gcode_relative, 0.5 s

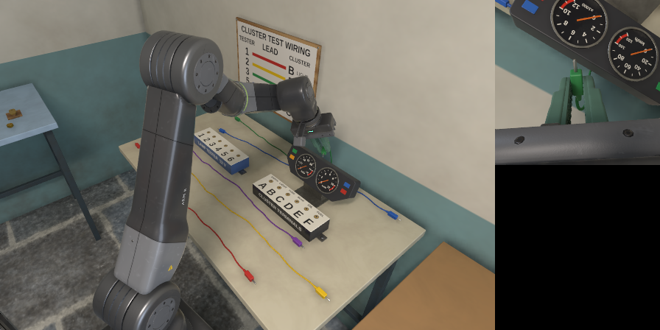R 692 -2 193, 45 -19 -88, -32 88 -35, 12. Base. Camera -34 -382 761, 57 54 -62, 68 -74 -2

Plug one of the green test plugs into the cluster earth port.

G91 G1 X-20.6 Y85.3 Z-24.4 A12.8 B-14.5 C-21.7 S9.4
